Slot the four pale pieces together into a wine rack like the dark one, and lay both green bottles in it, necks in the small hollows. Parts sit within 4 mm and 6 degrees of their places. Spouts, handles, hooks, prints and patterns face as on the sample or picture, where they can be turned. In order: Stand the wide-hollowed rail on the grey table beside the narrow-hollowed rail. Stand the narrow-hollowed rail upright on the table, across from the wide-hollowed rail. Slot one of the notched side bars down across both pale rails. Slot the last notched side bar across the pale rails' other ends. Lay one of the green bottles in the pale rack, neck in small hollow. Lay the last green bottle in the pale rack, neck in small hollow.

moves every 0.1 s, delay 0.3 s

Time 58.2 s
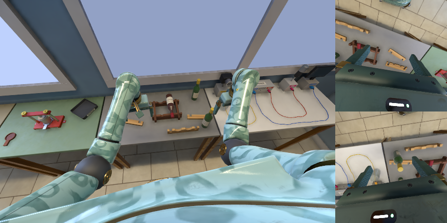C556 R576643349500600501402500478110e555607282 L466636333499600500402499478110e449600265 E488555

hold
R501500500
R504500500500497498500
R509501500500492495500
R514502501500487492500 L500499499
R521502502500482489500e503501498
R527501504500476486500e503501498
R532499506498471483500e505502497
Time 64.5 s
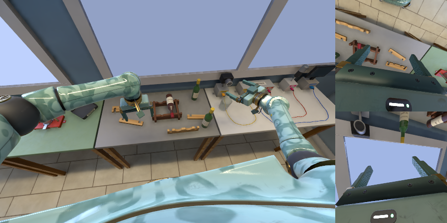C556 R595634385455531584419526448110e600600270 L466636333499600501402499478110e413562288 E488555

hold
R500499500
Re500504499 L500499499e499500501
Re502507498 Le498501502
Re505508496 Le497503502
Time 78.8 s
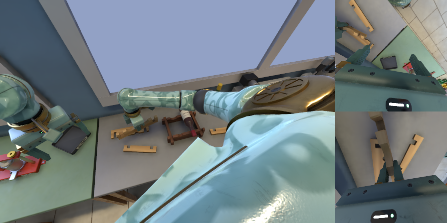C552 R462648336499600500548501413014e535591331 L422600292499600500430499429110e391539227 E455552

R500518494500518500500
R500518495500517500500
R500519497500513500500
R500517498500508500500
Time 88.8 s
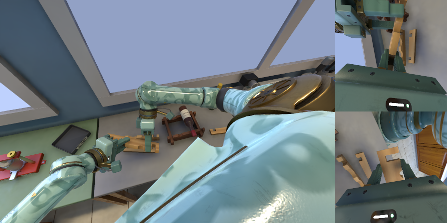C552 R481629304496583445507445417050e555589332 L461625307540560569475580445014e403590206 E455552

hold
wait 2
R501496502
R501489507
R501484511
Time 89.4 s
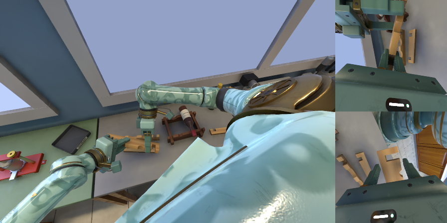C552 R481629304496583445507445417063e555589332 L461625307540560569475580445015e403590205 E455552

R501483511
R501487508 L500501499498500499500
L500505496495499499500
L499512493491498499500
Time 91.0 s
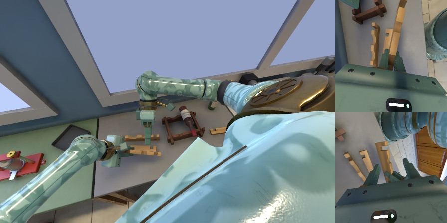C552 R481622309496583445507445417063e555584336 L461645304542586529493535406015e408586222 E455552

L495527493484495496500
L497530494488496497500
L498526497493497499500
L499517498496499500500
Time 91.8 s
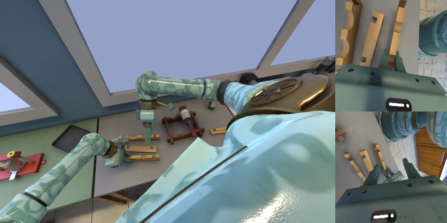C552 R481622309496583445507445417063e555584336 L459663301547588502505500400015e419588233 E455552

hold
hold
L500498499
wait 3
L500507499
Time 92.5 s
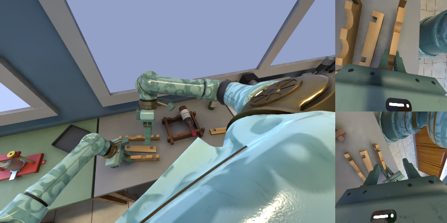C552 R481622309496583445507445417063e555584336 L459663301547588503505500400015e419588233 E455552

L500513498
L501513498501500500500
L500509499
L500505499
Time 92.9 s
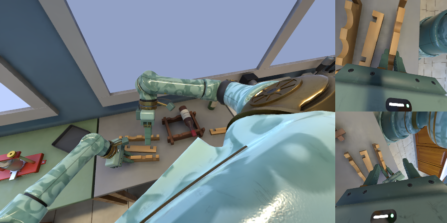C552 R481622309496583445507445417063e555584336 L458664301547588503505500400015e420588233 E455552

hold
hold
L500500499500500500511
hold
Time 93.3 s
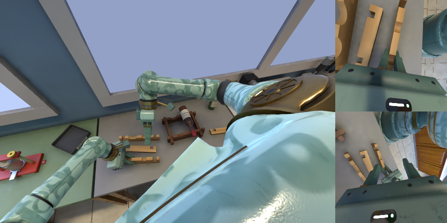C552 R481622309496583445507445417063e555584336 L458668300547588503505501400015e422590233 E455552

L500500500
hold
L498496500
L494488500
L489479499
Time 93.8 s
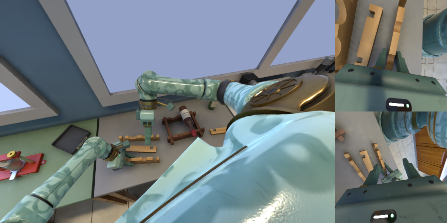C552 R481622309496583445507445417063e555584336 L458668300547588503505501400026e422590233 E455552

L485473499
R499503500502500500500 L483468496
R497508502505501499500 L482464490
R495515503510501498488 L485467481500501500500
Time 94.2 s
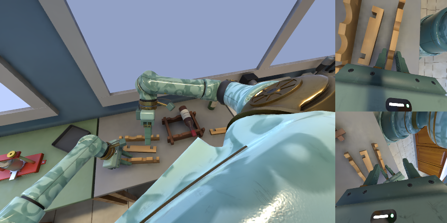C552 R481622309496583445507445417063e555584336 L455662300547588503505501400026e418588232 E455552

R493523506515501497500 L489476473
R491529508517502497500e487514491 L493482468
R490532510518502497500 L493484464
R489534511518502497500 L493484463
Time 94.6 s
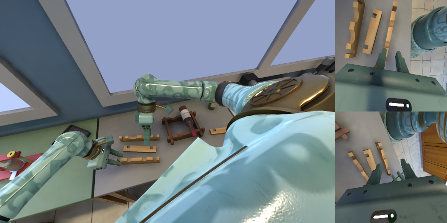C552 R480627310497588453505453412051e554585335 L448649295546589504505502400026e407583225 E455552

R488535511519502497500 L493484462
R489536510518502497500 L493485465
R490538509517502497500 L494486468
R493535507514501498500 L496489475
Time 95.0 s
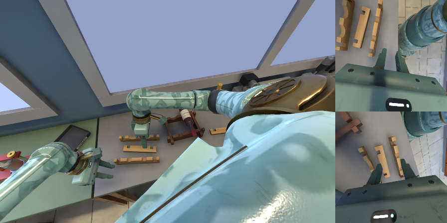C552 R475641315501597477500477403051e548591332 L445642280546589504505502400026e397579212 E455552

R497528503509500499500 L498494486
R499518501505500500500 L500498495
R500508501
L500500499
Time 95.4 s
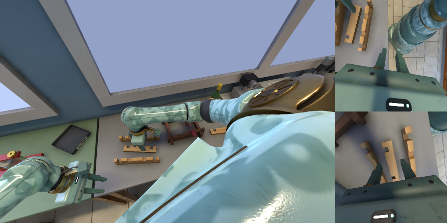C552 R471655318504600498498498400051e542597326 L443637268546588504505502400026e391575200 E455552

hold
hold
hold
R501512500
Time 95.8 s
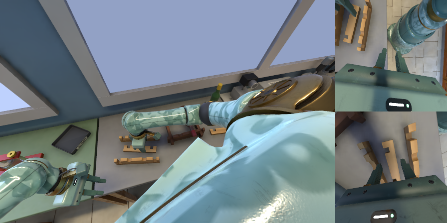C552 R471659318504600501498501400051e541598324 L443636268547588503505501400026e391575199 E455552

R502523499
R502526498
R501523499
R501516500
R501509500
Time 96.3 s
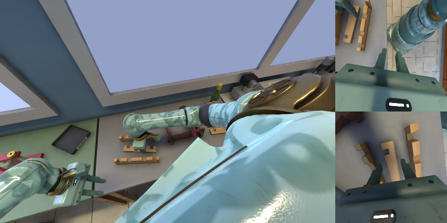C552 R471664318504600501498501400051e541600322 L443637268547588503505501400026e391575199 E455552

hold
hold
R500500500
R500500500500501500460
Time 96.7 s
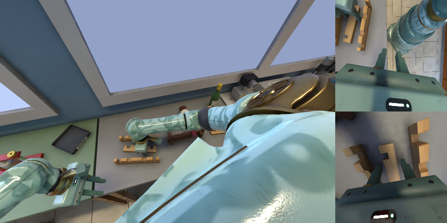C552 R472671318504600501498501400051e541601320 L443636268547588503505501400026e391575199 E455552

R500500500500501500460
R500499500500500500460
hold
hold
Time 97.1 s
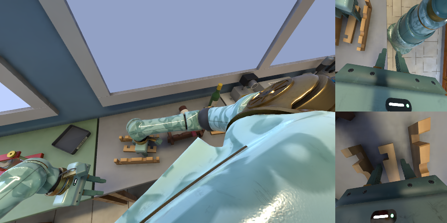C552 R472671318504600501497501400051e540601320 L443636268547588503505501400026e391575199 E455552

hold
R500500500500500500464
hold
hold
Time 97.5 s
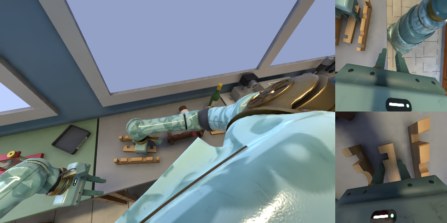C552 R471671318504600501498501400032e540601320 L443636268547588503505501400026e391575199 E455552

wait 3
R501491500
R500481499 L501499500
R497471498497503501500e502496505 L502496501502500500500
R494467495493507501500 L504493501505501499509
R492470492490510500500 L507491501508501499500
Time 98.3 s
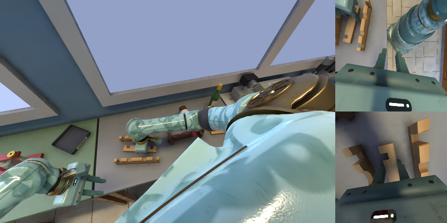C552 R472670318504600501498501400032e541601320 L443637268547588503505501400026e391575199 E455552

R490476491488512500500 L508488502509502499500
R489480490487514500500 L508487503510502499500
R490483488487514500500 L506488503511502498500
R491484487487514499500 L505489503512502498500
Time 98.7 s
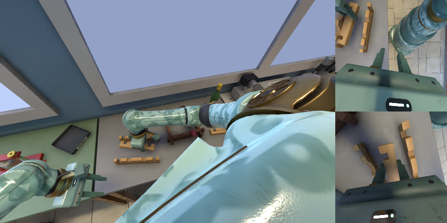C552 R470658316503600492489493401032e541599323 L445634268547588509504508400035e391575197 E455552

R492484486487513497500 L503489502512502498500
R493486486487513496500 L501489503512502498500
R494487485487513496500 L499490503512502498500
R493488485487513495500 L499491504512502498500
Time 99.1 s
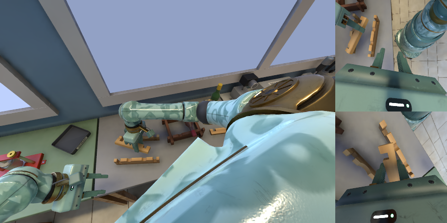C552 R465650311500596474469475408032e538597325 L447629269550584521501523403035e391576192 E455552

R492489486487512494500 L499492505513502498500
R490490487487512493500 L500494507513502498500
R488490488488512492500 L501496508513502498500
R485492489489512491500 L503498510513502498500
